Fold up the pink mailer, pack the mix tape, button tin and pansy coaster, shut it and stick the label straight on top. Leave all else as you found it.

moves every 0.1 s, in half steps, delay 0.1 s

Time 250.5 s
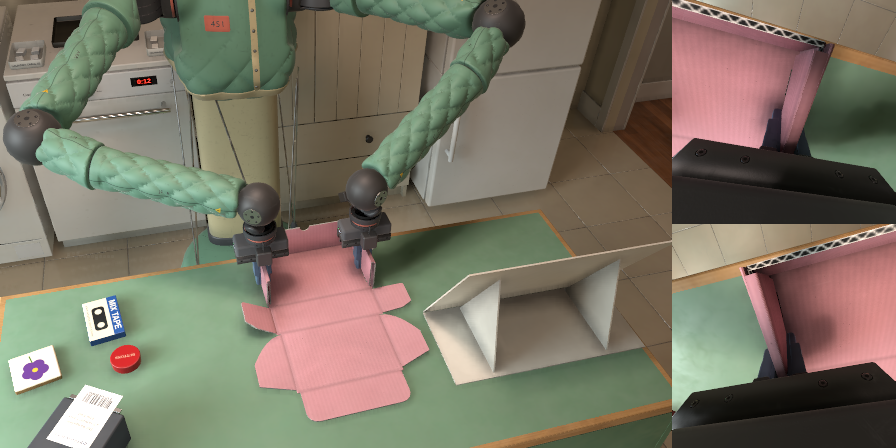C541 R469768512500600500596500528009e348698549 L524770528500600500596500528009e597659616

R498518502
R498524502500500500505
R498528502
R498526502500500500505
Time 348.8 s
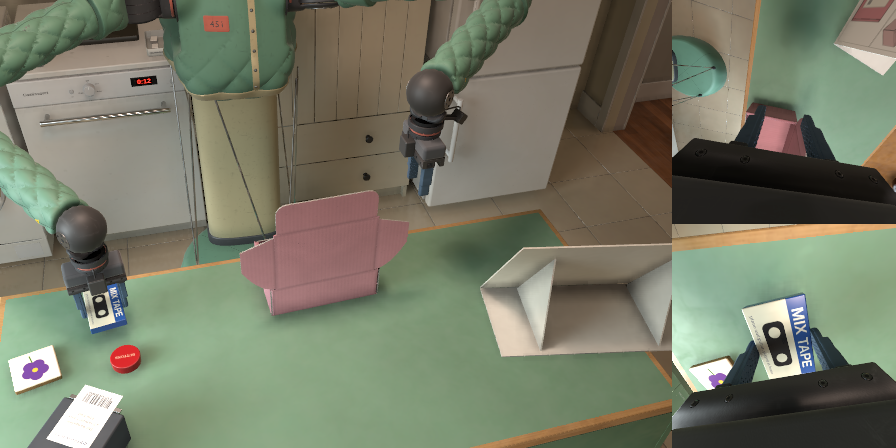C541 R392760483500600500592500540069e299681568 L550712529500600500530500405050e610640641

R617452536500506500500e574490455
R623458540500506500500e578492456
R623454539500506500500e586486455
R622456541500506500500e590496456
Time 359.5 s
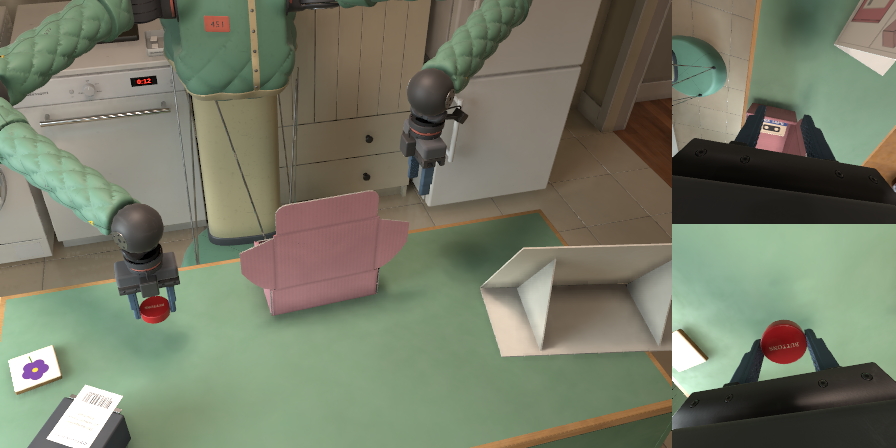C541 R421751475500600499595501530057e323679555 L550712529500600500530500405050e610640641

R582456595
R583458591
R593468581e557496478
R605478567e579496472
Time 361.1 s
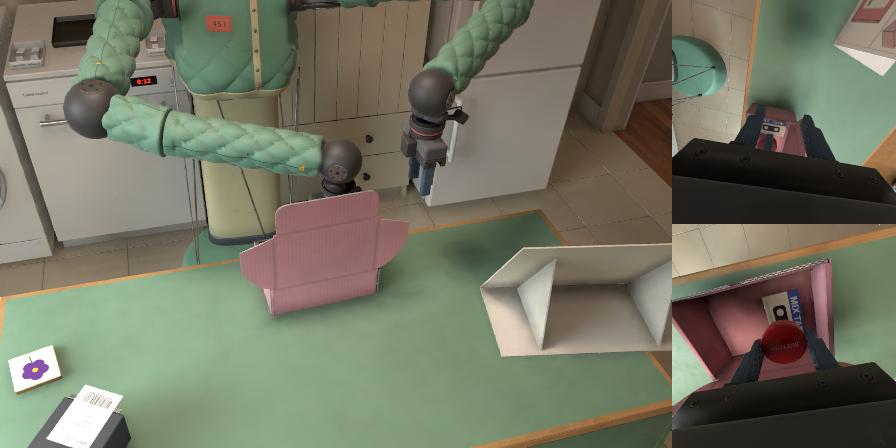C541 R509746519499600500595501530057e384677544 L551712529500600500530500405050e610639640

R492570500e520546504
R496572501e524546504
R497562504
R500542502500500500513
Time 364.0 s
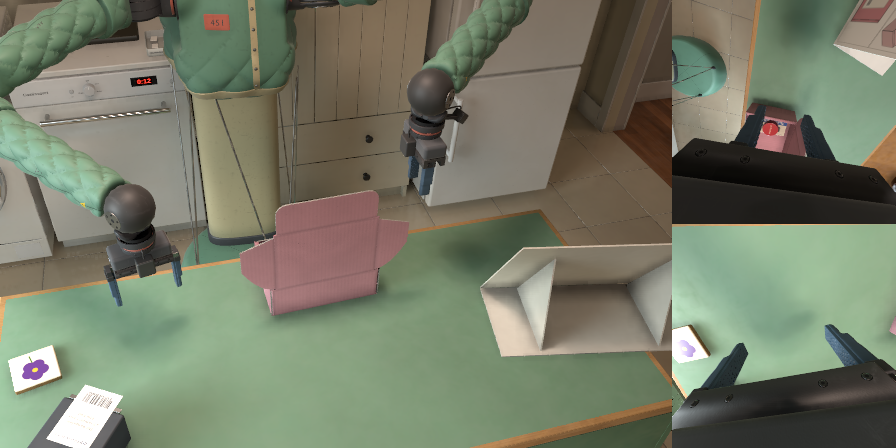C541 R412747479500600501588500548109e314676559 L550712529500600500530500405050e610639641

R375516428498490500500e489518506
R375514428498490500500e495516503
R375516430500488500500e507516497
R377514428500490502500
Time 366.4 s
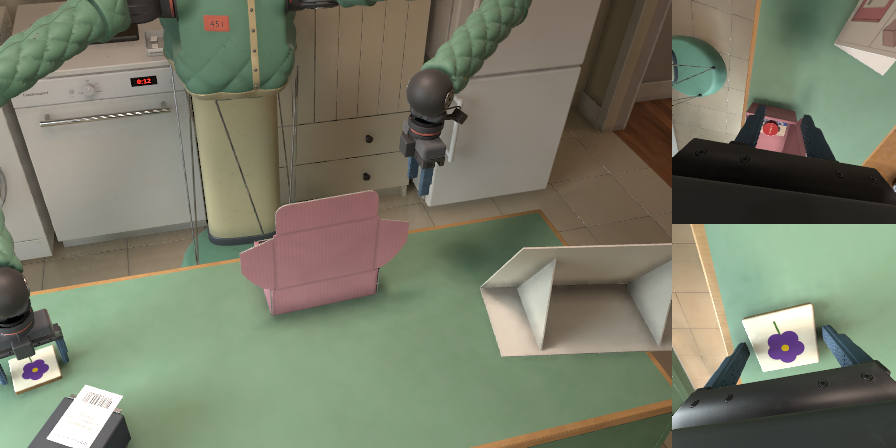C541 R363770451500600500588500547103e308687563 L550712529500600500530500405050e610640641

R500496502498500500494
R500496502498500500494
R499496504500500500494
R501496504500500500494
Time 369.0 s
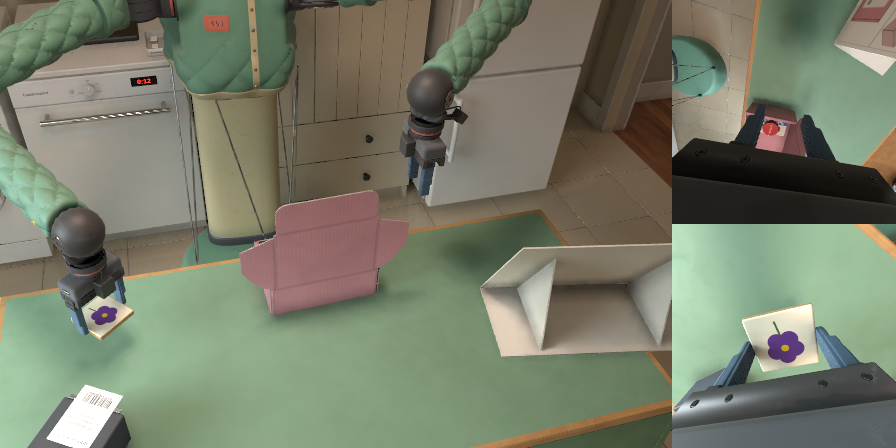C541 R397751471499600499551501586084e308677562 L550712529500600500530500405050e610639641

R613470570502448498500e552498473
R611472568500450498500e559498470
R607472567500452500500e560496471
R609472569500450500500e569498468
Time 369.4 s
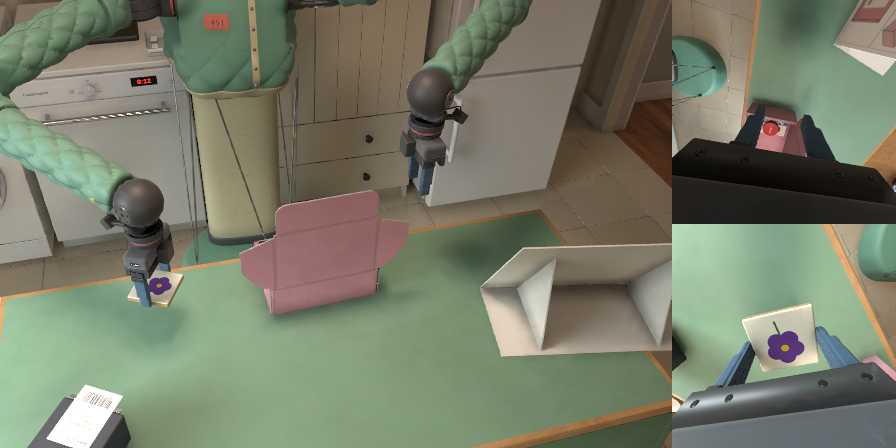C541 R421745486500600500515500599084e316675558 L550712529500600500530500405050e610639641

R614474566502454500500e573498469
R615478560502462498500e588498466
R620488555500472500500e594506467
R623494548500480500500e606508467
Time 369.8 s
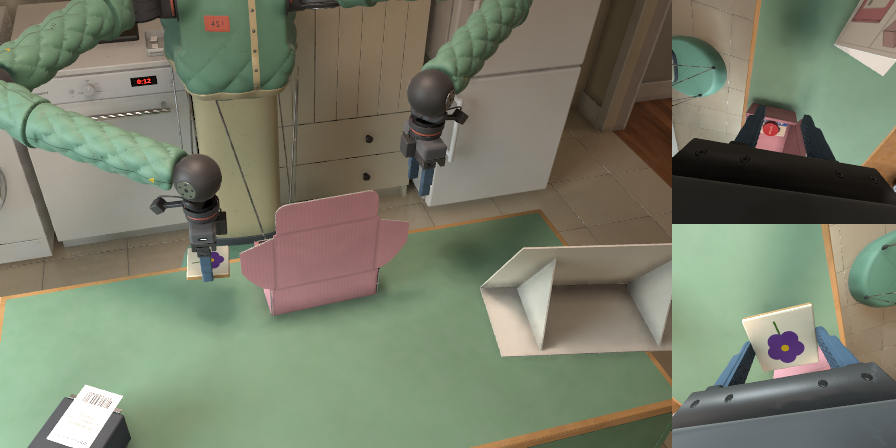C541 R446741499499600500484500599084e329673552 L550712529500600500530500405050e610640641

R624500546500486500500e611516470
R622498541500490498500e613512474 Le490498480
R615504540500490498500e610514480
R603508536498490498500e603514485
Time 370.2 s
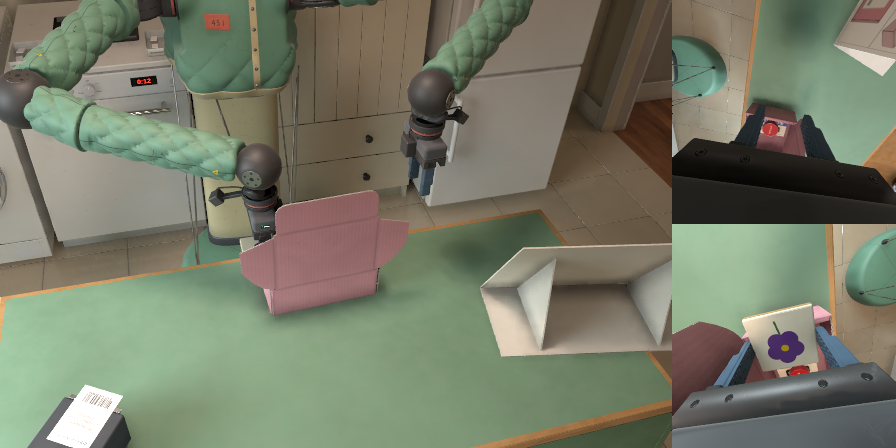C541 R473742508499600500474499597084e350673547 L551713529500600500530500405050e610639641

R570522526498494500500
R532542514500496500500
R505560505500498498500
R494574501
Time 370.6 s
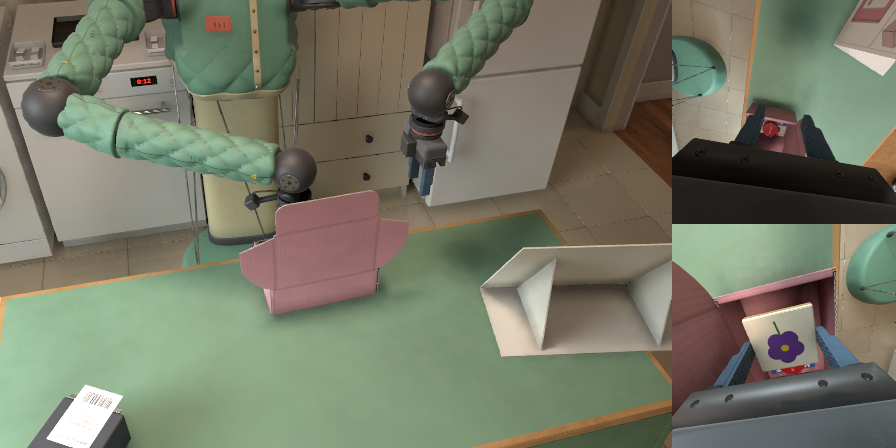C541 R486749513499600500469500595084e364676545 L550712529500600500530500405050e610639641

R494578501
R498574502e522544502
R500558502
R500542502500500500512
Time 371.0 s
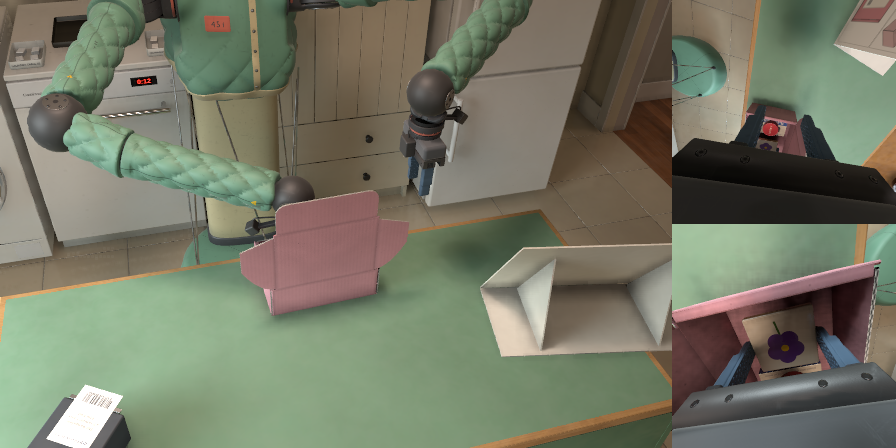C541 R486765512500600500469500595084e365686545 L550712529500600500530500405050e610639641

R497524504500500500500
hold
hold
hold
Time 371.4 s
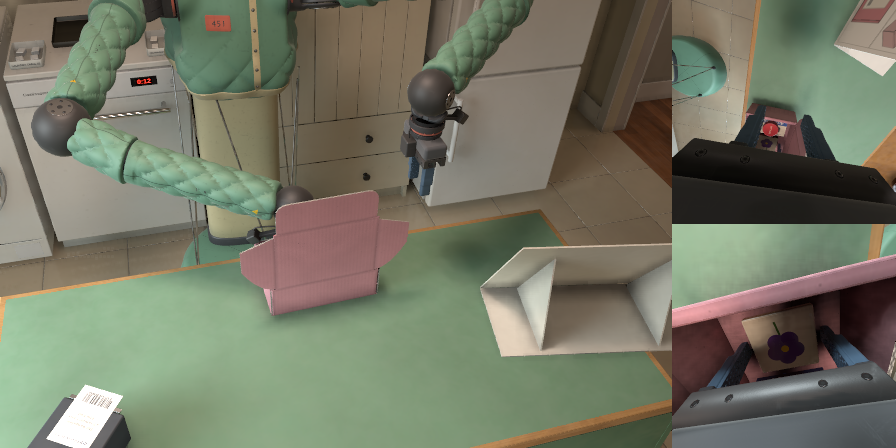C541 R486770512500600500469500595096e366689545 L550712529500600500530500405050e610639641

hold
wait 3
R496498501
hold
hold
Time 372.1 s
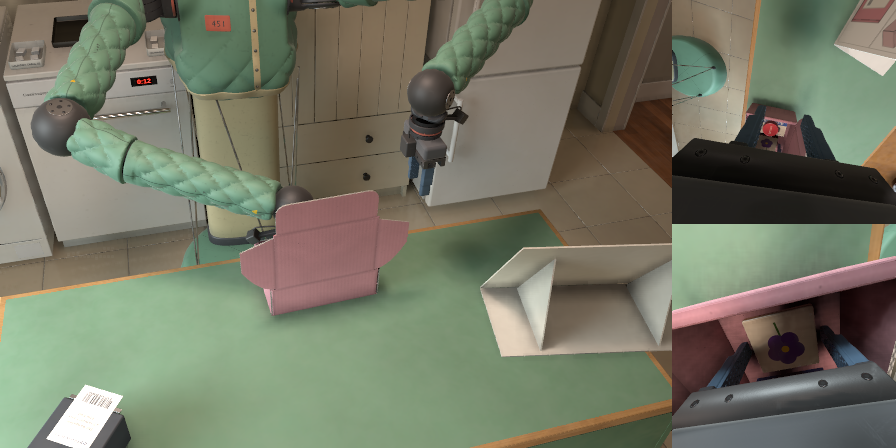C541 R486770512500600500469500595096e366689545 L550712529500600500530500405050e610639641

R498496502
hold
R498490502
R497458504
R495420505e503466496
R490390512e494452497
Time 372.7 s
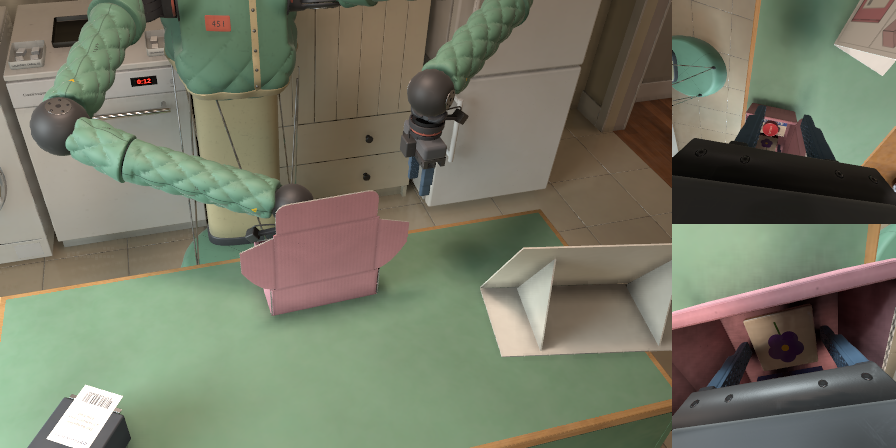C541 R486767512500600500469500595096e365687545 L550712529500600500530500405050e610639641

R479376516500500500460e488446498
R460382509500500500460e471448501
R440392497500500500460e454452506
R421402485502500500475
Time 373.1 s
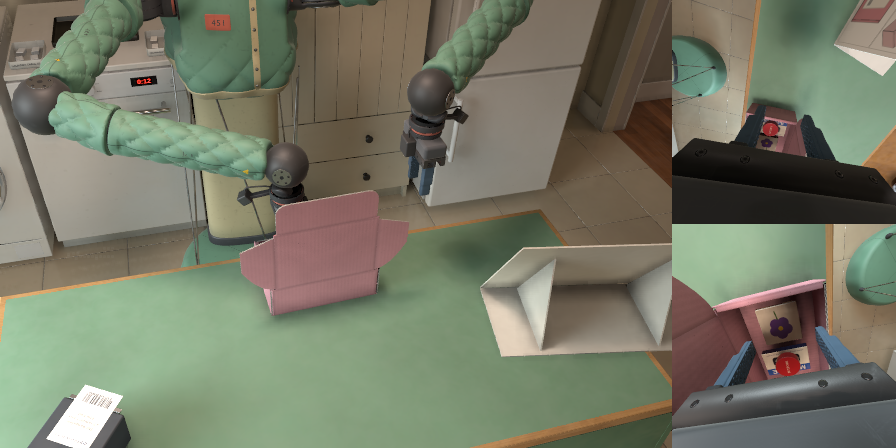C541 R481743514500600500469500595073e358674545 L550712529500600500530500405050e610639641

R412406479
R412412471
R424408461500500500500e459462513 L496496497500500500497
R453416438 L484492466500500500497
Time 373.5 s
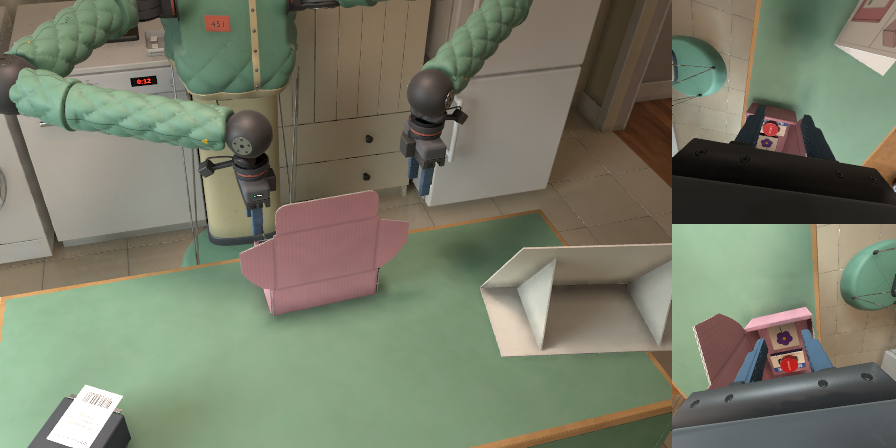C541 R464723510500600500469500595048e343665548 L550712529500600500530500405050e610639641

R485432418 L468490433
R522468404 L459492417
R544496407e597506480 L460492419e439498413
R535506444 L475492450e456500441
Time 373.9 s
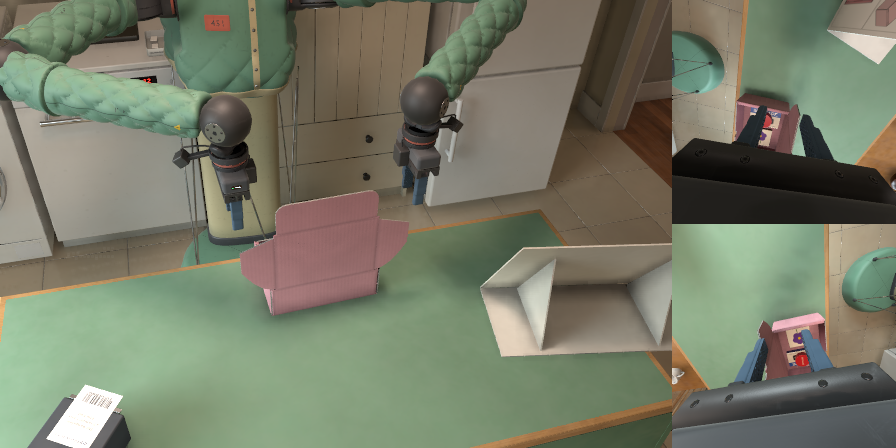C541 R460709493500600501469500595048e346659548 L545711517500600501530501405047e603639629

R511498486
hold
hold
hold
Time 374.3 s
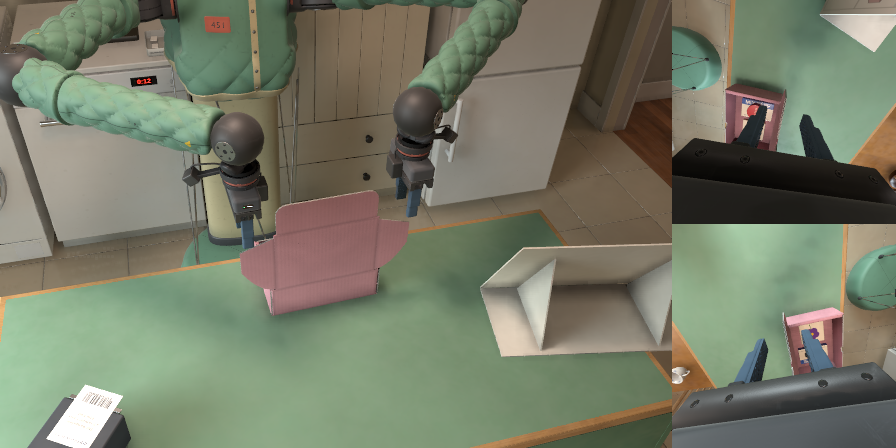C541 R465711486500600501470499595048e352659547 L542711510500600500530501405047e599637625

hold
R501504496 L497504493
R501504496 L497504493
R498502498
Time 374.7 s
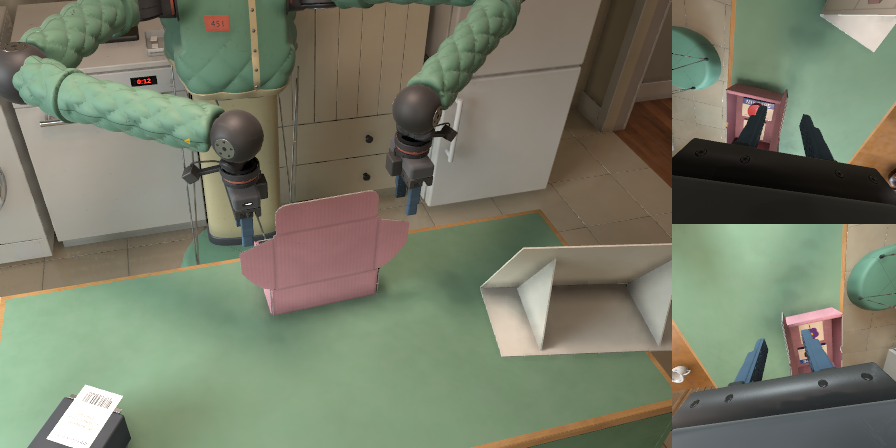C541 R465711486500600500470500595048e353659547 L542711510500600500530500405047e598638624

hold
L497494504
hold
hold
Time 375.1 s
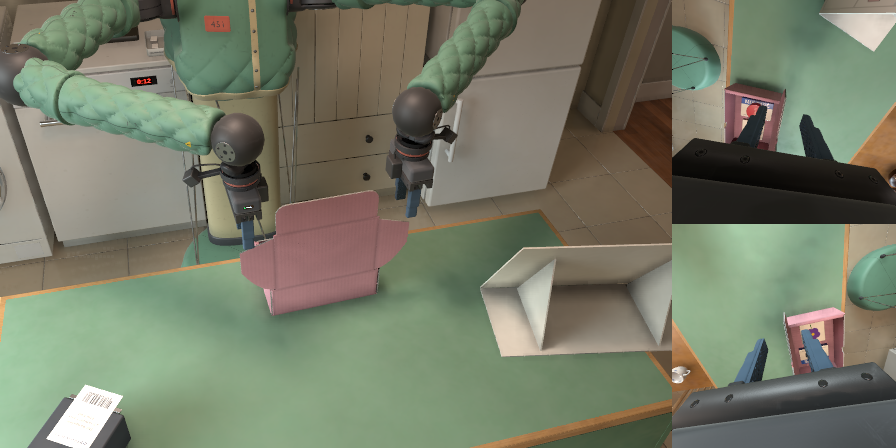C541 R465711485500600500469500595048e353660547 L542711510500600500530500405047e598638624

R498498502
R497498504 B501499501
R495496507500502500500 L495496503 B502497503
R492496511 L493496505 B504494505
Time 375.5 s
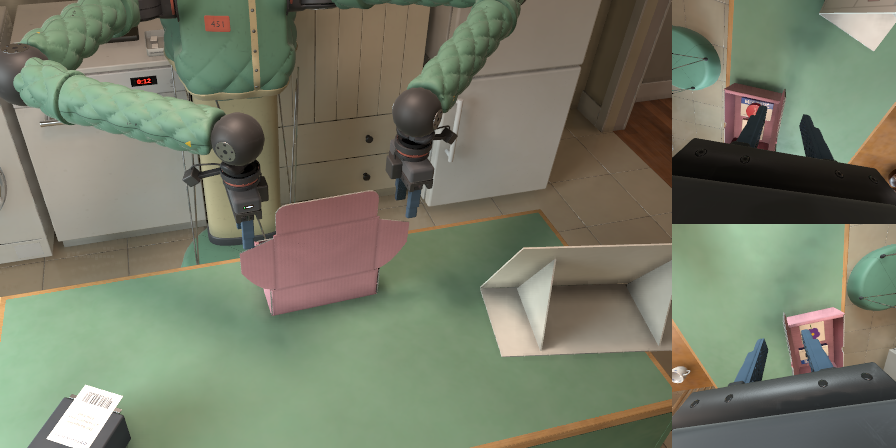C541 R465711485500600500469500595048e353660546 L542711510500600500530500405047e598638623

R489496512500502500500 L491496506500502500500 B505492506
R487498512500504500500 L491496506500504500500 B506491507
R489498516 L493496507 B507490508
R488496518500504500500 L492496507500504500500 B508489509
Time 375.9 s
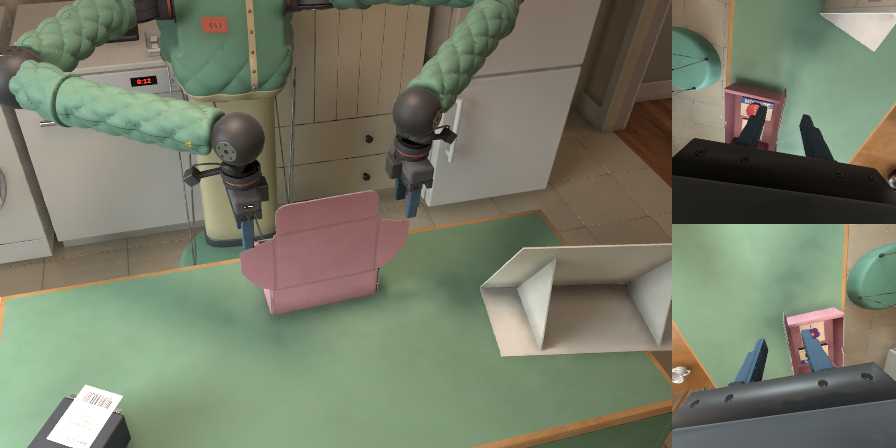C541 R465711485499600500470500595048e351660543 L542711510500600500530500405047e597638624

R488496518500504500500 L492496509500504500500 B508488509
R488498518500504500500 L490496508500504500500 B508487510
R487496520500504500500 L490496508500504500500 B509487511
R487496520500504500500 L490496508500504498500 B509487511
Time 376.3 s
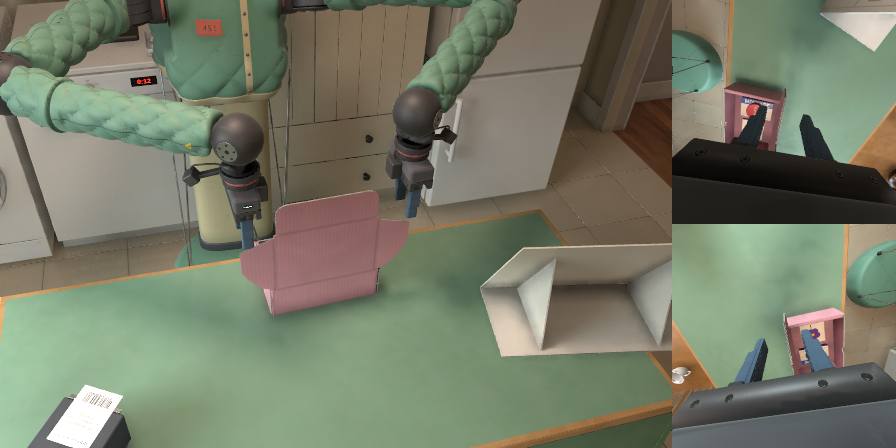C541 R465711485499600500470500595048e348660537 L542711510500600500530500405047e596638625

R487498518500504500500 L490498508500504500500 B509487510
R487498519500504498500 L490496508500504500500 B508487510
R487496517501504498500e502504499 L492496508500504500500 B508488509
R488496515500504500500 L490494508498504499500 B507490508
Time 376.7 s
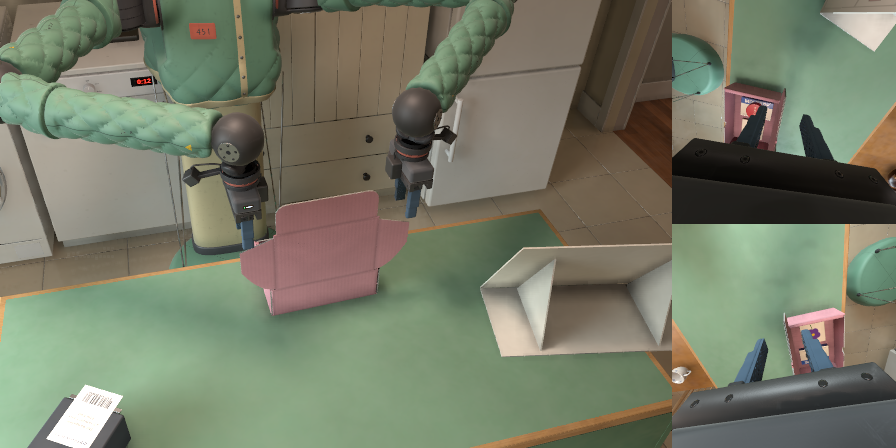C541 R465711485500600500470500595048e345660530 L542711510500600500530500405047e594638625

R490496514 L493496504 B506491507
R494496515500502500500 L496496505500502500500 B505492507
R493496508 L494496505 B504494505
R494498507500502500500 L494496505500502500500 B503496503
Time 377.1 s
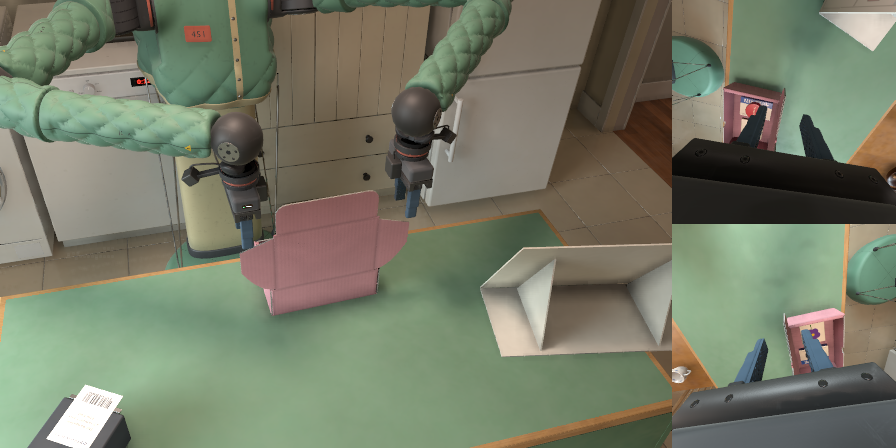C541 R465711485500600500470500595048e344659525 L542711509500600500530500405047e592638626

R494498505
hold
hold
hold
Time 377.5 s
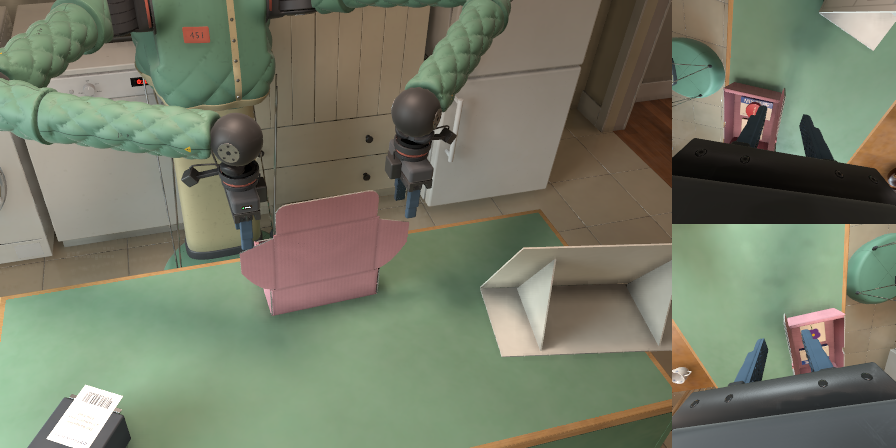C541 R464711485500600500470500595048e343659524 L542711509500600500530500405047e592638626

hold
hold
R499528504 L493528502
R502558507 L491558503
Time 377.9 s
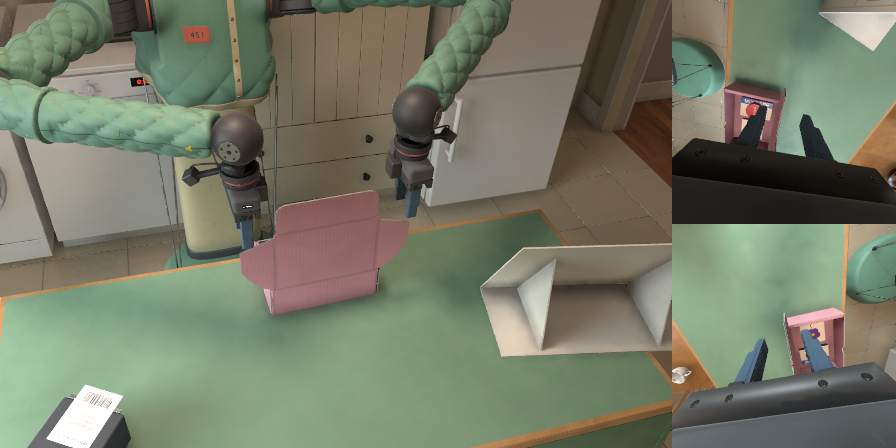C541 R465711485500600500470500595048e343659524 L542711509500600500530500405047e592638626

R504574507 L491574502e492538470
R502566507501502498500 L494566500e490532470
R500540506 L493540502
R497512503
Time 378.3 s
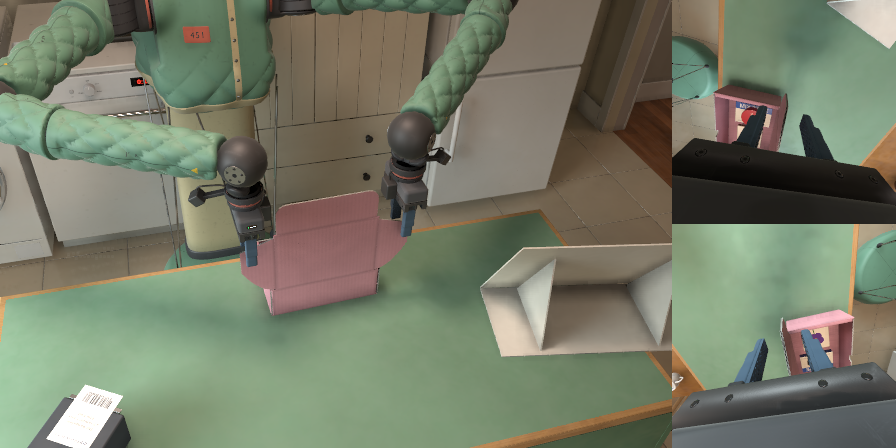C541 R466725486500600500470500596048e344667523 L541725509500600500530500405047e592644624

hold
R497496503500500500460 L497494503500500500460
R498496501500500500460 L498496501500500500460
R498498501500500500460 L498498499500500500460
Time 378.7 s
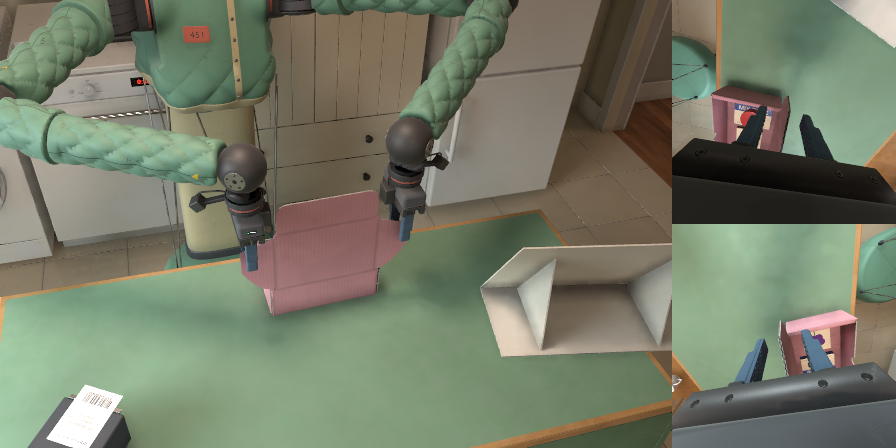C541 R466727487500600500471500596047e344668523 L540727510500600500530500405047e592645623

R498498501500500500475 L498498499500500500460
L498496501500500500476
R498496501
hold
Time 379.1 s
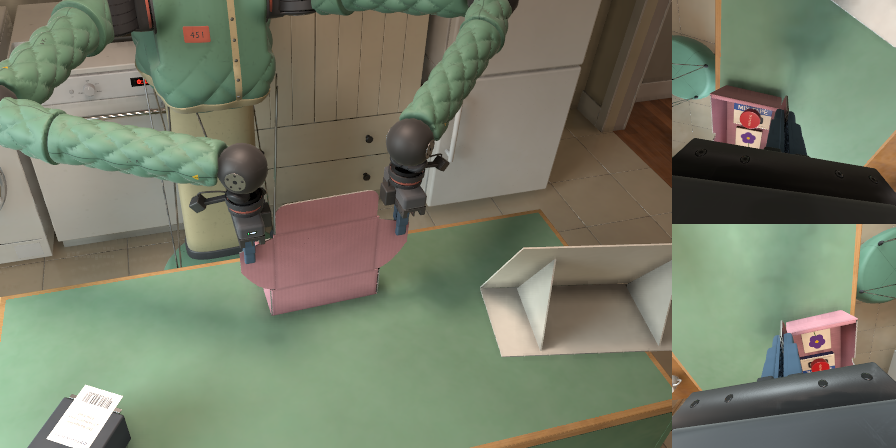C541 R466727486500600500471500596002e344668523 L540727509500600500530500405003e592645623

hold
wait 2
R495494503 L497494503
R494492505 L496492505
R494492505 L496492505
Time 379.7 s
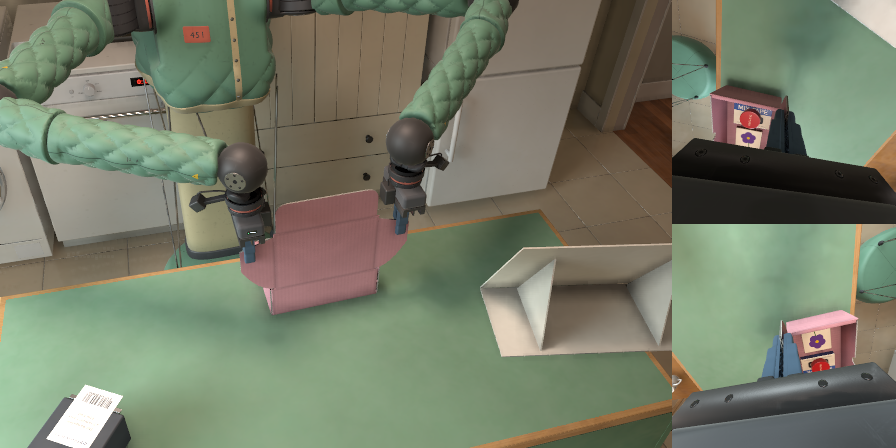C541 R466727487500600500471500596002e344667523 L540727510500600500530500405002e592645623

hold
hold
R497498503500504500500 L497496503501496498500
R495498515500530500500e509504498 L492496514501470498500
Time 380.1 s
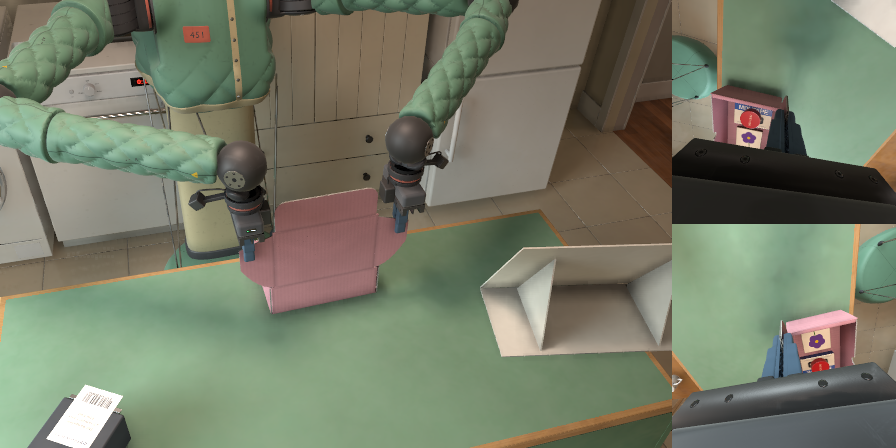C541 R466726487500600500471500596002e343667523 L540726510500600500530500405002e593644624

R494496527500560500500e504502499 L486496525501440498500
R498494535500574500500e509504498 L479496529501424498500
R501496538500580500500e513504498 L474496530501420498500
R508496536500582500500e518504497 L472496525501420498500
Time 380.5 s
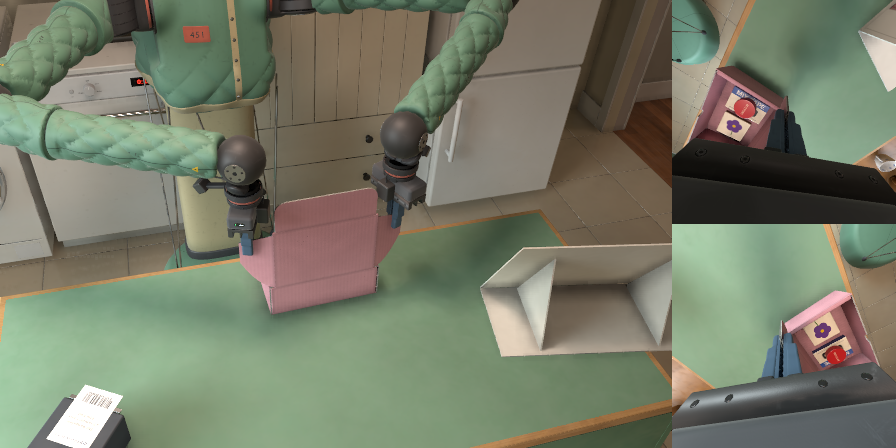C541 R465727492500600500514500599002e342666524 L537727515500600499568500427002e593643626

R511496533502580501500e522506496 L469496520502420501500
R516498530502580501500e526506495 L466498515502420501500e482492476
R519498527500578500500e531504495 L466498511500422500500e479488473
R522498525498576499500e530504497 L464498508498424499500e479488473
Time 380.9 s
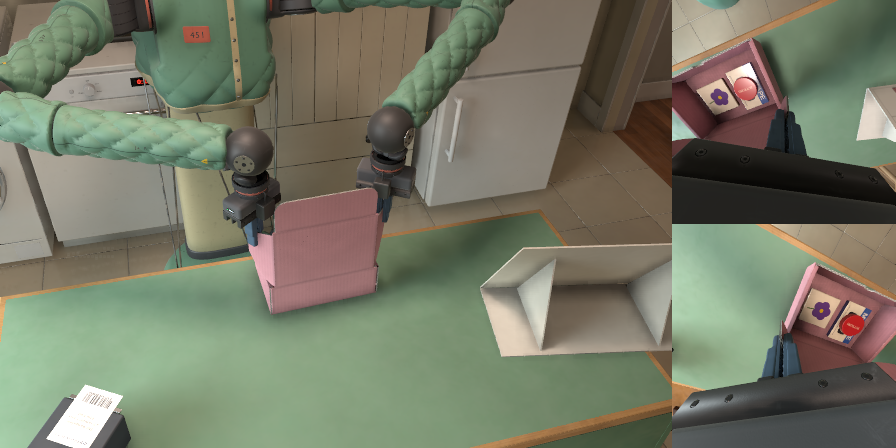C541 R468727499500600500568500573002e343665524 L531727518500600500598500478002e592639626

R520500525495572496500e526506497 L464500508494428498500e482492476
R516506532483562489500e509504498 L466506517482438499500e495494494
R507512538469546484500 L469512526468452495500
R499518539463528483500 L478518533461472492500
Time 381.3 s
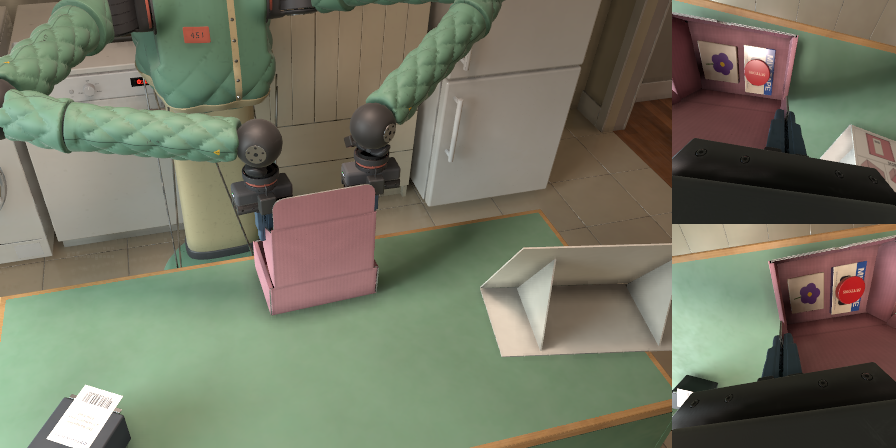C541 R472728504503599490595500533002e345664523 L524728520503599490596500527002e591635626

R492522533461510484500 L486522531461490490500
R490526526462502488500 L490526526462498488500
R489530524462500489500 L491530524462500489500
R489530522462500488500e494520500 L491532522462500488500e522562511
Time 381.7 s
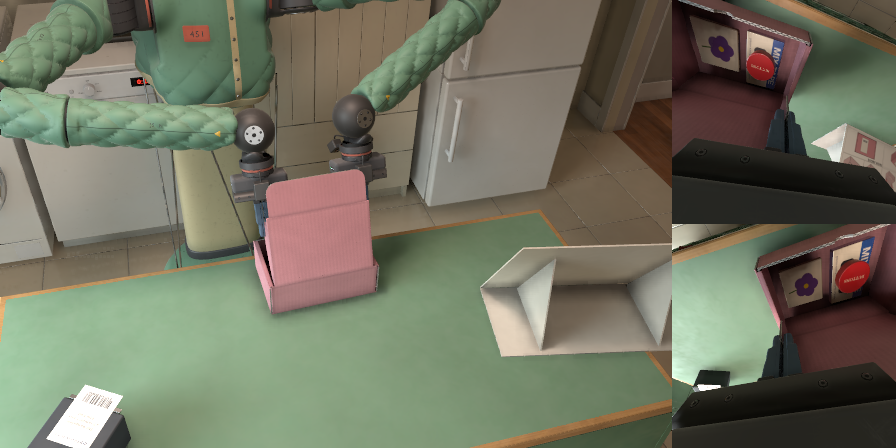C541 R472733511512592462597498525002e341665524 L522733527512592462594502534002e595635633

R490530520462500489500e498522499 L491532522464500489500e526576512
R492532519462500487500e502532499 L494534521464500489500
R493532517462502487500e507540498 L494534519462500489500e508538494
R491534516460502486500e511546497 L493536517462500489500e510574495
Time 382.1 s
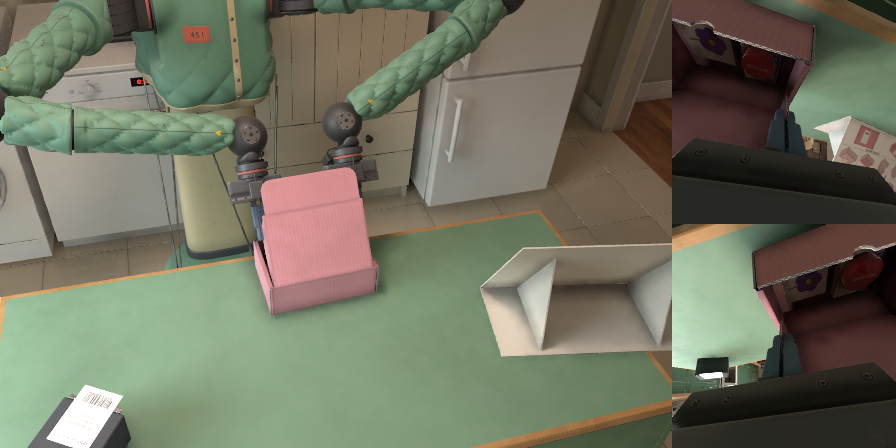C541 R470741515520576438596497526002e339669524 L520740531520576438594503533002e600647637

R492532512464500489520 L494532513464500489500e511588497
R496522507477500493500 L498522508477500493500e509558498
L499506504e500518494
R497498503
